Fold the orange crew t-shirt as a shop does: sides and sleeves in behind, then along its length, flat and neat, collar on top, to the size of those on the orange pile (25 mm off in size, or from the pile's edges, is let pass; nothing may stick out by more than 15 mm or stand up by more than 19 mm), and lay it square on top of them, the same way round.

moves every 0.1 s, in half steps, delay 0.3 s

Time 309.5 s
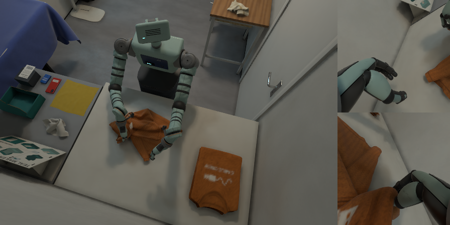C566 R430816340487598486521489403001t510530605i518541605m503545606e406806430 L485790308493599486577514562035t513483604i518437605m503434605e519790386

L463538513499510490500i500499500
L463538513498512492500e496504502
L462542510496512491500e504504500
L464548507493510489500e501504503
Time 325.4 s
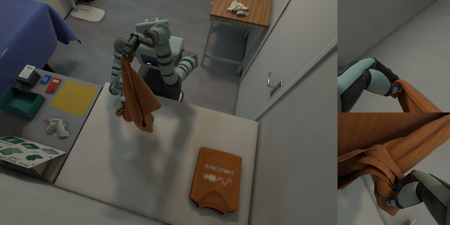C566 R435766367479579442512443418001t509530605i518541605m502546607e407806429 L464639361450522416511598519000t512470605i518458605m504456606e508721390

hold
hold
hold
hold
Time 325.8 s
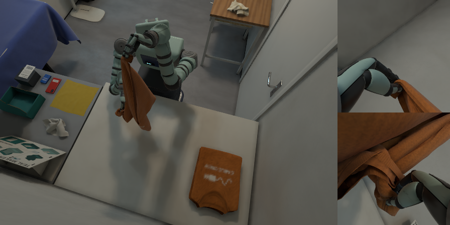C566 R435766367479579442512443418001t509530605i518541605m502546607e407806429 L464639361449521416511598518000t512470605i518458605m504456606e508722390

hold
hold
hold
hold
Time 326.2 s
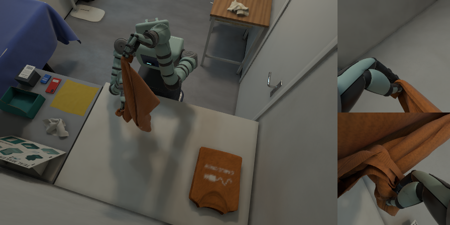C566 R435766367480579442512443418001t509530605i518541605m502546607e407806429 L464639361449521416511598518000t512470605i518458605m504456606e508722390

hold
hold
hold
hold
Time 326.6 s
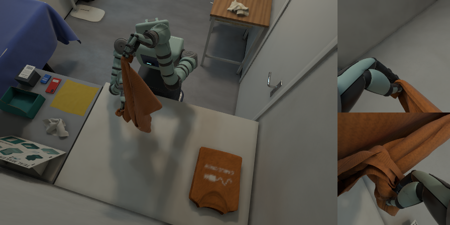C566 R435766367479579442512443418001t509530605i518541605m502546607e407806429 L464639361449521416511598518000t512470605i518458605m504456606e508722390

hold
hold
hold
hold
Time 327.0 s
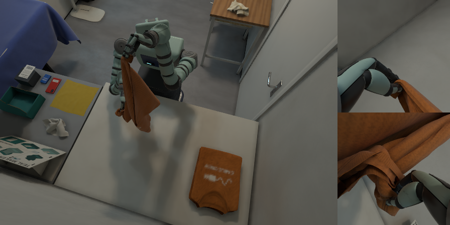C566 R435766367479579442512443418001t509530605i518541605m502546607e407806429 L464639361449521416511598518000t512470605i518458605m504456606e508722390

hold
hold
hold
hold
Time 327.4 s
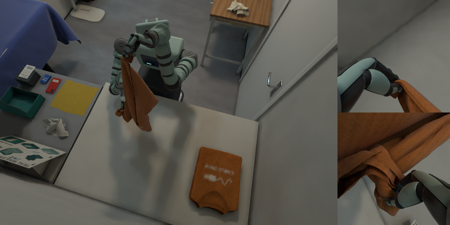C566 R435766367479579442512443418001t509530605i518541605m502546607e407806429 L464639361449521416511598518000t512470605i518458605m504456606e508722390

Li495529481
hold
hold
hold
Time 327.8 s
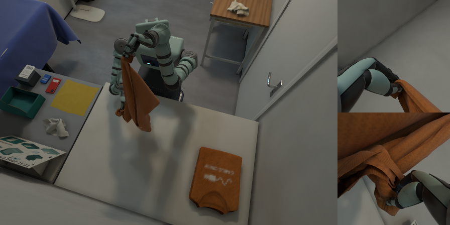C566 R435766367479579442512443418001t509530605i518541605m502546607e407806429 L464639361449521416511598518000t512470605i518458605m504456606e508722390

hold
hold
hold
hold
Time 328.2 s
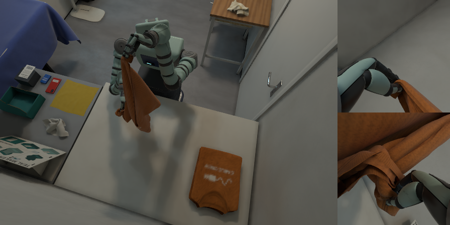C566 R435766367479579442512443418001t509530605i518541605m502546607e407806429 L464639361449521416511598518000t512470605i518458605m504456606e508722390

hold
hold
hold
hold
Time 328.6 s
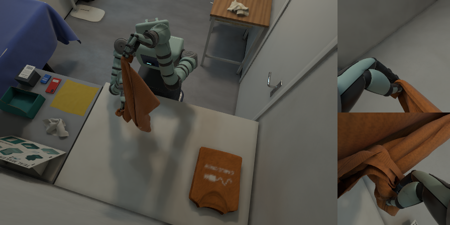C566 R435766367479579442512443418001t509530605i518541605m502546607e407806429 L464639361449521416511598518000t512470605i518458605m504456606e508722390

hold
hold
hold
hold
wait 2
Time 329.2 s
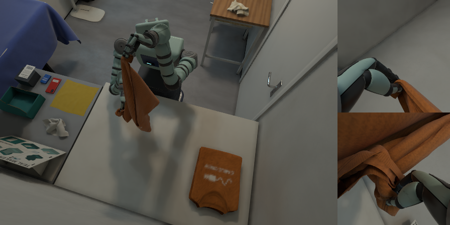C566 R435766367479579442512443418001t509530605i518541605m502546607e407806429 L464639361449521416511598518000t512470605i518458605m504456606e508722390

hold
hold
hold
Rt510542474i497475484m502483490
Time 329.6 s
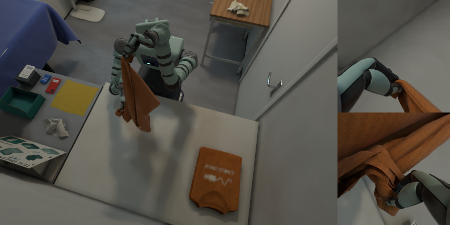C566 R435766367479579442512443418001t509530605i518541605m502546607e407806429 L464639361449521416511598518000t512470605i518458605m504456606e508722390

Rt506524489i499491495m501497496
Rt504495499i500518502m501514499
Rt504478500i500528500m500524499
Rt503473500i500528499m500523499
Rt501478499i498523496m500515499
Rt500492499i499508499m500505500
Ri499500500
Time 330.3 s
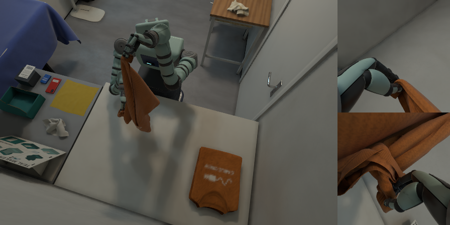C566 R435766367479579442512443418017t512527604i519555607m503558606e407806429 L464639361449521416511598518000t512470605i518458605m504456606e508722390

Rm500499500
Ri500497501
R498498503500498500500
R490498510499496502500
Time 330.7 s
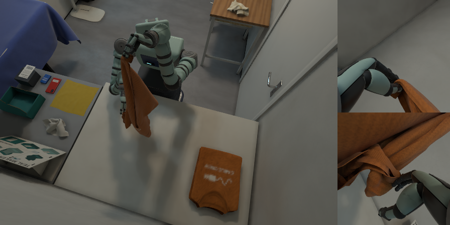C566 R435766367479579442512444418052t513507604i517572605m503572605e407806430 L464639361449521416511598518000t512470605i518458605m504456606e508722390

R482498515499494502500
R477496517499492497500
R475498516496490495500
R477498517496490495500
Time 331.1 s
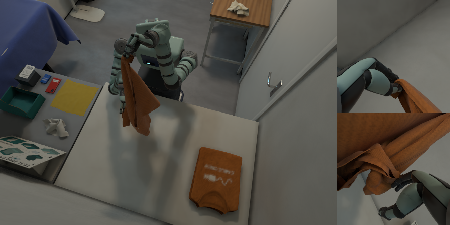C566 R433766368480579442514443419051t513507604i517570605m503571605e405807430 L464639361449521416511598518000t512470605i518458605m504456606e508722390

R476496518496490495500
R476496518496490495500
R477498517497490494500
R475498516497490494500
